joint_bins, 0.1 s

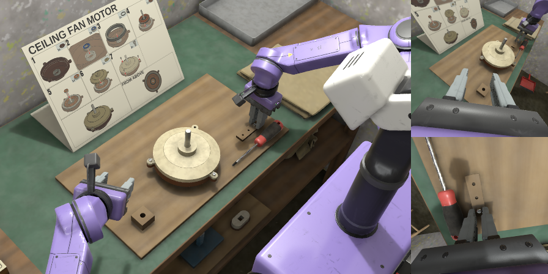R joints 129 63 29 107 80 73 -76, 465 -362 854, 0 0 -100, 100 -2 0, 14. L joints 88 77 91 127 95 41 -29, 485 132 1026, 40 -73 -55, -87 -49 1, 46. Torso joints 730. Base. Camera -27 532 1924, 39 -53 -75, -74 -66 8

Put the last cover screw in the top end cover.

128 128 128 128 128 128 128 17 128 128 128 128 128 128 128 124 128 128 128 128
